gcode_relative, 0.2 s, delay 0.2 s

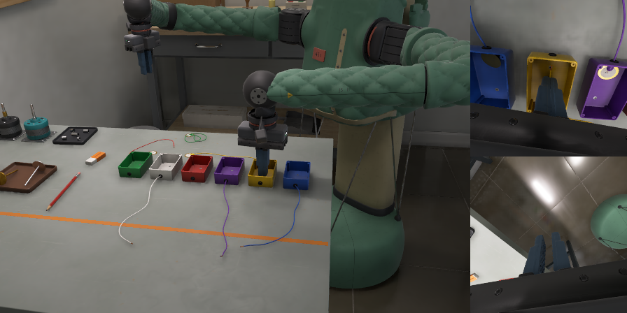R 703 -313 145, 0 0 -100, -98 -18 0, 12. L 731 299 23, 0 0 -100, 54 -84 0, 0. Camera 1377 1035 569, -54 -71 -46, -78 62 -4

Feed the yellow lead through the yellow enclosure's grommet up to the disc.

T1 G91 G1 X0.1 Y0.3 Z0.0
T2 G91 G1 X3.2 Y4.0 Z0.6 A0.0 B0.1 C1.0 S0.0
